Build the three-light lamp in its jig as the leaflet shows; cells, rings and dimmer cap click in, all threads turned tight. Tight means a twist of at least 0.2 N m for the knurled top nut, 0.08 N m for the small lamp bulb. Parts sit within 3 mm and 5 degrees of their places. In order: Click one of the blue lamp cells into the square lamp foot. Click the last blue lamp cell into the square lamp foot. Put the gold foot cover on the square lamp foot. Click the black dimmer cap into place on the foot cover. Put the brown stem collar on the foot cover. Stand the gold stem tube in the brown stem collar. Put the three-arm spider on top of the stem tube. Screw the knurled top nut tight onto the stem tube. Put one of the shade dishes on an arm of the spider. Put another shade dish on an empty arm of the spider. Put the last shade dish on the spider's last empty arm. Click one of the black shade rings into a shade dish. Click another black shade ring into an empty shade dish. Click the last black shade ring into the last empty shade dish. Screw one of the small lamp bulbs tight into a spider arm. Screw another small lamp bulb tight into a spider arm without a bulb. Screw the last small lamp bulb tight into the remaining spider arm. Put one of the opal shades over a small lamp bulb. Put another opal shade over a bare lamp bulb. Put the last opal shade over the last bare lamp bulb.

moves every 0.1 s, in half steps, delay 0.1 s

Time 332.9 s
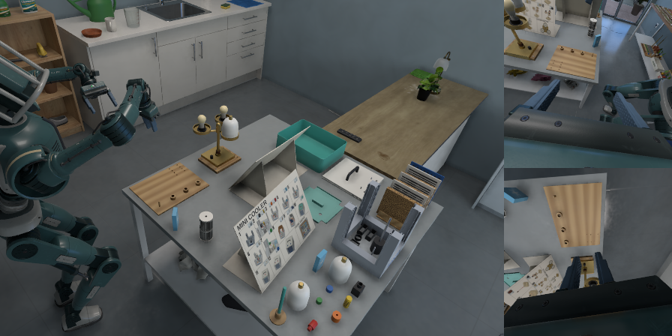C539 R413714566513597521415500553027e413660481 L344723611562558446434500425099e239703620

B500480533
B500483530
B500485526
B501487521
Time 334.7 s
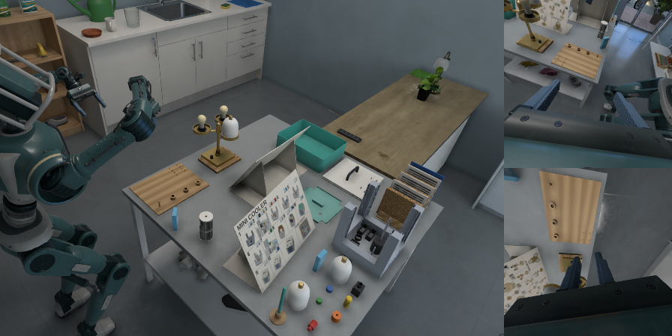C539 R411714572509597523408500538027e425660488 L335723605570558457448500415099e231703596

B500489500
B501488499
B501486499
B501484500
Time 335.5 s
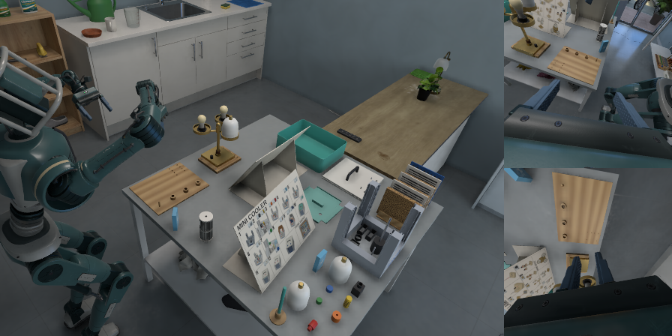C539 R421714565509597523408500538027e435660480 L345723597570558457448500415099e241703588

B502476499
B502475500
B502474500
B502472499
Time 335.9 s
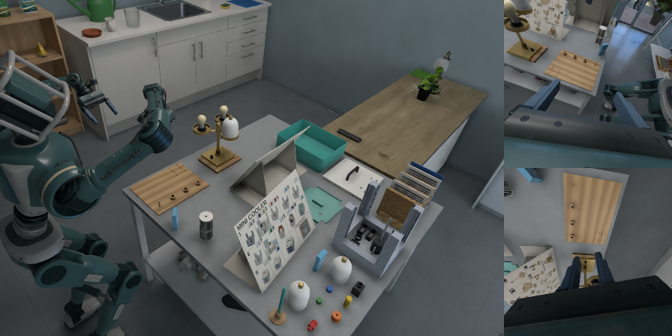C539 R428714559509597523408500538027e443660474 L353723592569558457447500415099e249703582

B502471499
B502470499
B502469499
B502468499
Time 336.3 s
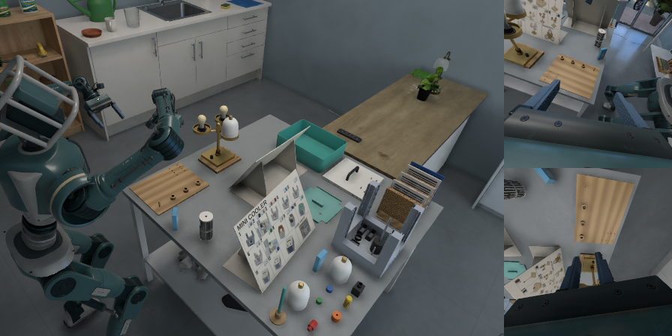C539 R440714550509597523408500539027e454660465 L364723583569558457447500415099e260703575

B503467500
B503465499
B503464499
B503464499
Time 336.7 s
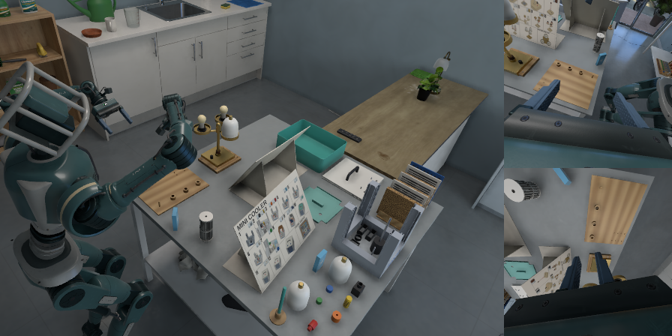C539 R452714541509597523408500539027e465660456 L376723574569558457447500415099e272703566

B503463499
B503462499
B503462499
B503462499
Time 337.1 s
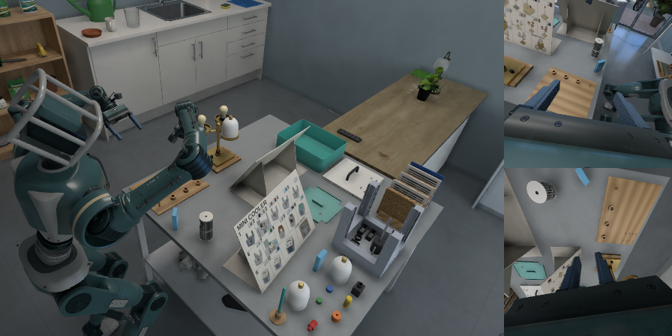C539 R463714532509597523408500539027e478660446 L388723565569558457447500415099e285703556

B503461499
B503461499
B503460499
B503460499
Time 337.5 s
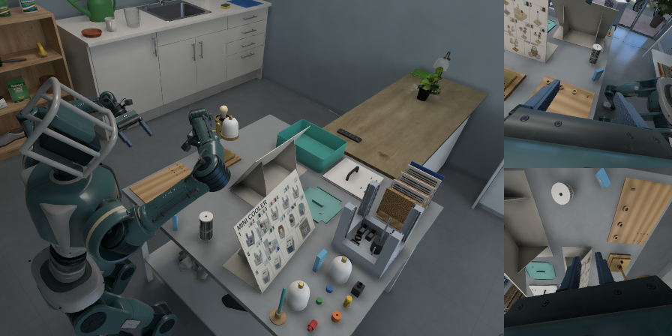C539 R479714519509597523408500539027e492660435 L404723553569558456446500416099e299703545

B503460499
B503460499
B503460499
B503461499
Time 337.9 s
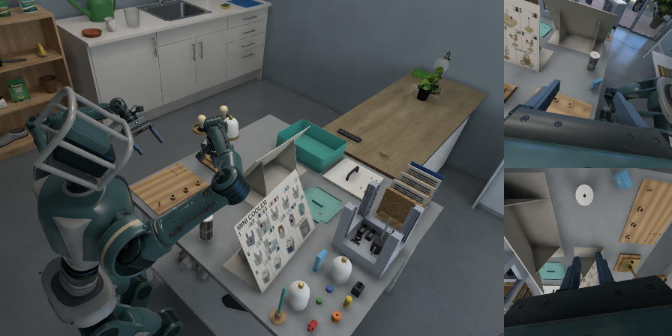C539 R493714508509597523408500540027e506660423 L418723541569558456446500416099e314703534

B503460499
B503460499
B503461499
B503462499
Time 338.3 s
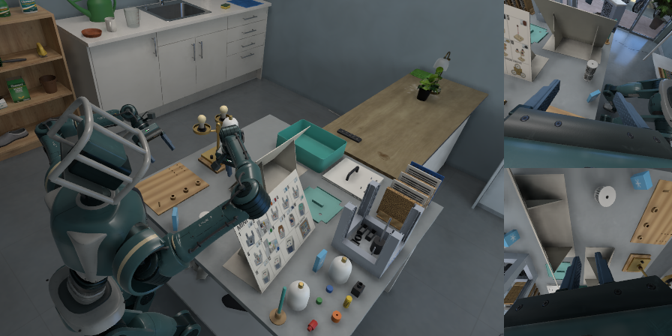C539 R507714496509597523408500540027e520660411 L433723530569558456446500416099e328703524

B503462499
B503462499
B503464499
B503464500
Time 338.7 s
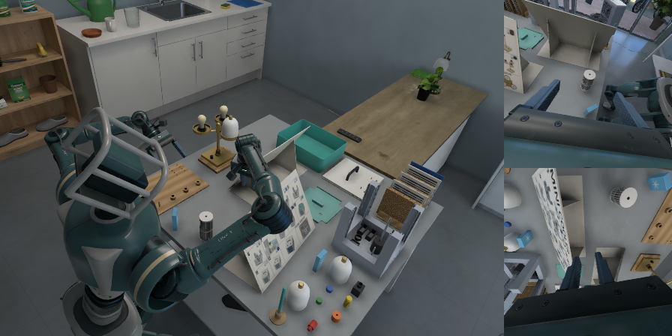C539 R521714485509597523408499540027e533660401 L446723519569558456446500416099e341703513

B503465500
B502466499
B502467499
B502467499
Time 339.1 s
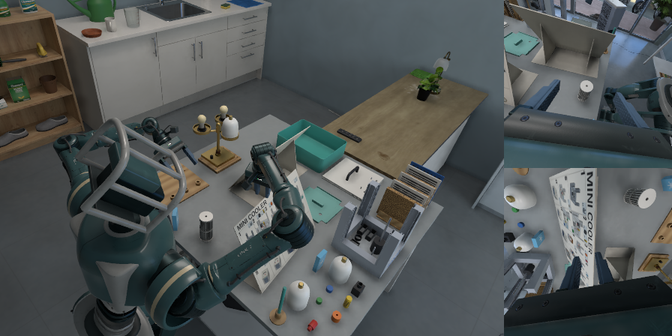C539 R533714475509597523409499540027e545660391 L459723509568558456445500416099e354703504

B503469499
B503470499
B502472499
B502472499
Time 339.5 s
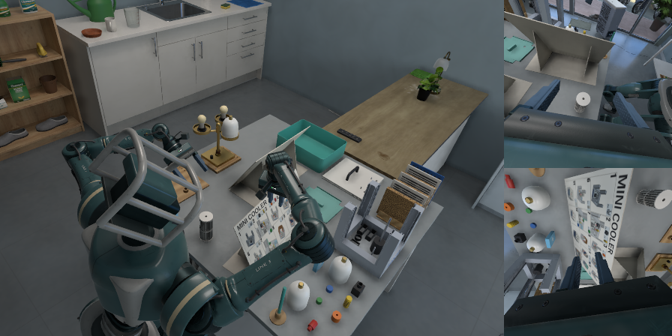C539 R545714466510597523409499541027e556660381 L470723501568558455445500416099e365703495

B502474500
B502476500
B502477499
B502478499
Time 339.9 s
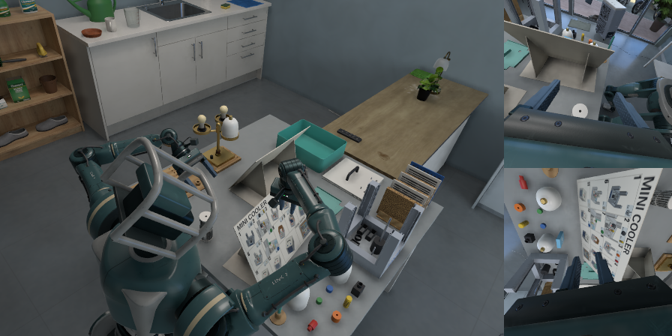C539 R554714459510597523409500541027e565660374 L479723493568558455445500416099e374703488

B501480500
B501481500
B501483499
B501485499
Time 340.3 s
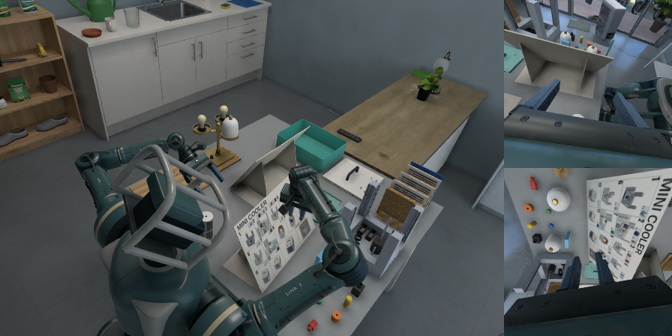C539 R561714453510597523409500541027e572660368 L486723487568558455445500416099e382703482

B501487500
B501488500
B501490500
B501492500
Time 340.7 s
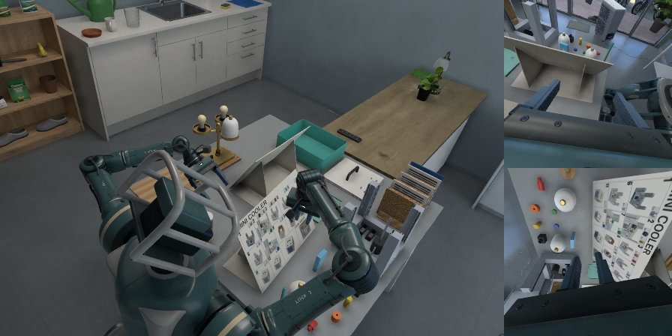C539 R566714449510597523409500541027e577660364 L491723483568558455445500417099e386703478

B501493500
B500495500
B500497500
hold
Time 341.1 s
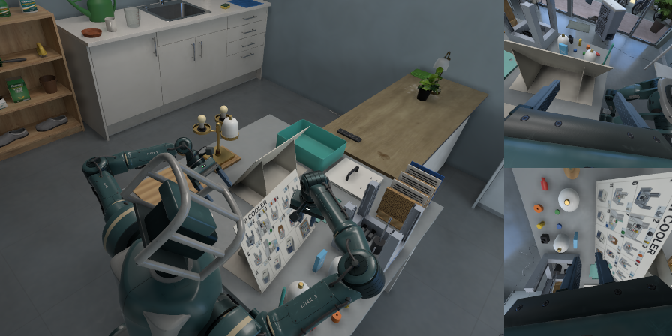C539 R568714447510597523409499541027e580660362 L494723481568558455445500417099e389703476

hold
hold
hold
R516516504502498500505
R535534508504496498500
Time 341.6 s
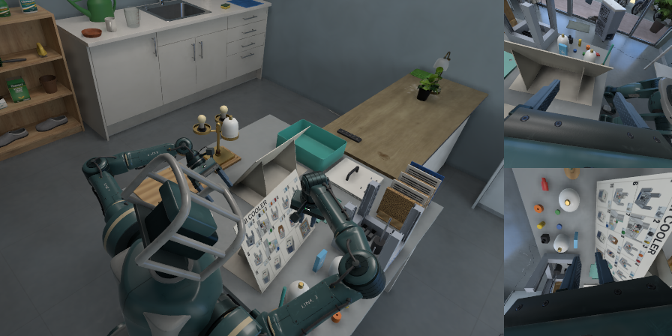C539 R568714446510597523409500541027e580660362 L494723481568558455445500417099e389703476

R553552512504494498500
R563562515506492497500
R567566516510490497500
R567566516510490497500e521540492
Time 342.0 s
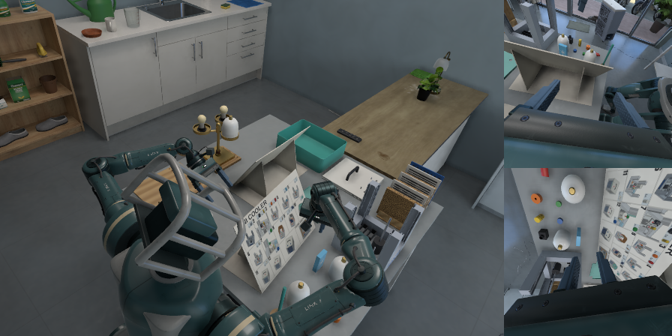C539 R579724449510596526407500537032e584668361 L494723481568558455445500417099e389703476

R567566516511490495500e519540494
R566566518511488495500e519546496
R566566518510488497500e516550498
R569568516512490497500e514552500
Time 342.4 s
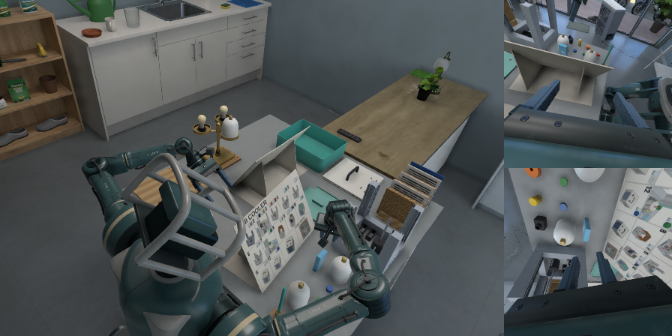C539 R594739453510593534404500529032e589678360 L494723481568558455445500417099e389703476

R567566516512490497500
R565564516510492497500
R553552514506494499500
R537536510504496498500
